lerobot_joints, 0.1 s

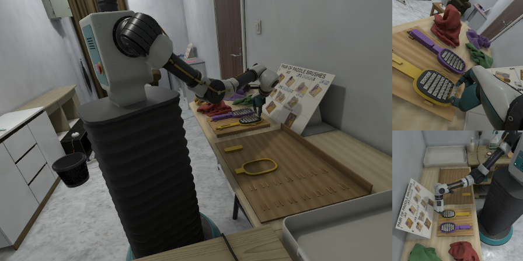R joints 41 -1 57 32 -81 -64, 590 -125 71, 0 0 -100, 43 90 0, 17, tips 14 24 124, 15 68 125, 7 45 63, -10 43 56, -22 42 51. Torso joints 413. Base. Camera -270 -858 525, 48 77 -42, 80 -58 -14
{"j1.pos": 40.6, "j2.pos": -1.0, "j3.pos": 57.2, "j4.pos": 32.2, "j5.pos": -80.7, "j6.pos": -64.3, "grip.pos": 18, "thumb_x.pos": 14.4, "thumb_y.pos": 24.5, "thumb_z.pos": 124.0, "index_x.pos": 14.6, "index_y.pos": 68.0, "index_z.pos": 124.9, "middle_x.pos": 6.7, "middle_y.pos": 45.1, "middle_z.pos": 62.8, "ring_x.pos": -10.2, "ring_y.pos": 42.7, "ring_z.pos": 55.9, "little_x.pos": -22.0, "little_y.pos": 42.0, "little_z.pos": 50.8, "t1.pos": 413.2, "forward.pos": 0.0, "left.pos": 0.0, "turn_left.pos": 0.0}

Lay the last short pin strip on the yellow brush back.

{"j1.pos": 40.9, "j2.pos": -1.0, "j3.pos": 56.3, "j4.pos": 32.5, "j5.pos": -80.5, "j6.pos": -65.0, "grip.pos": 2, "thumb_x.pos": 15.1, "thumb_y.pos": 39.3, "thumb_z.pos": 120.1, "index_x.pos": 16.6, "index_y.pos": 54.5, "index_z.pos": 121.3, "middle_x.pos": 6.7, "middle_y.pos": 45.4, "middle_z.pos": 62.9, "ring_x.pos": -10.4, "ring_y.pos": 42.2, "ring_z.pos": 56.4, "little_x.pos": -21.7, "little_y.pos": 42.2, "little_z.pos": 50.5, "t1.pos": 413.2, "forward.pos": -0.1, "left.pos": -0.1, "turn_left.pos": 0.0}
